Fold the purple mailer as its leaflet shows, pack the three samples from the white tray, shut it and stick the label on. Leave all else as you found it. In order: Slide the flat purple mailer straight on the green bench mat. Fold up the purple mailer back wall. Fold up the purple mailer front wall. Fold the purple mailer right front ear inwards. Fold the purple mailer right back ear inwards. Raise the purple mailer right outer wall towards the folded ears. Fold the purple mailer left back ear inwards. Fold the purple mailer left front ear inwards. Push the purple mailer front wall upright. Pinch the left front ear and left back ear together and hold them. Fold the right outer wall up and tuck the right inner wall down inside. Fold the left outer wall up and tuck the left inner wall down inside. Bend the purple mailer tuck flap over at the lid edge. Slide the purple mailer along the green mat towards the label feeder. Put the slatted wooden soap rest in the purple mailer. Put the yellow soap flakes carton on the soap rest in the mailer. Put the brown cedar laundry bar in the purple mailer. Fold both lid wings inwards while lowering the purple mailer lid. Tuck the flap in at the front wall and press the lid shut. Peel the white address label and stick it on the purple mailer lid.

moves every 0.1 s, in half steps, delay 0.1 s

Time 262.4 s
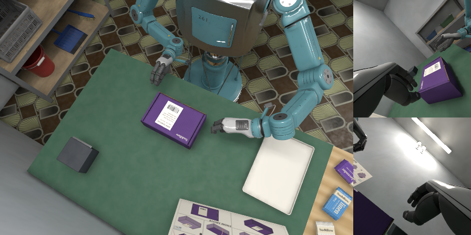C571 R458716360460532414485405472026t515527624i521568625m504567625e435728464 L523704302456590502590544495018t515470624i521437625m504436625e610694345

R431456521507500497500 L553490502500486500500
R439462519507500497500 L547490501500488500500
R457472514505500497500 L533494500500492500500
R477486506 L516498499
hold
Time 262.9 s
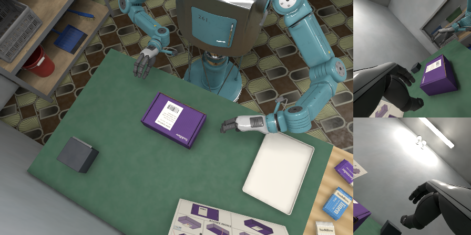C571 R444707364461538416482407467045t515517624i521576625m504577625e422717471 L533702302456590498590544504045t515483624i521423625m504423625e621693350

hold
R500500500
hold
hold
hold
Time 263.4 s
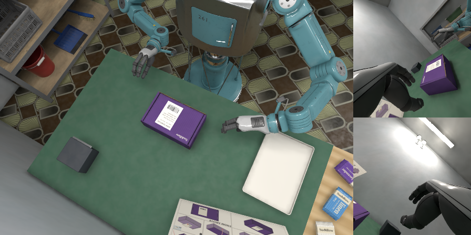C571 R443707364461538416482407467045t515517624i521576625m504577625e422717471 L533702302456590498590544504045t515483624i521423625m504423625e622692350

hold
hold
hold
hold
hold
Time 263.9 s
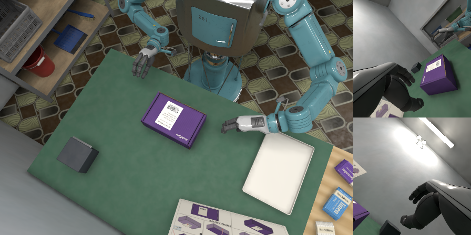C571 R443707364461538416482407467045t515517624i521576625m504577625e422717471 L533702302456590498590544504045t515483624i521423625m504423625e621692350

done
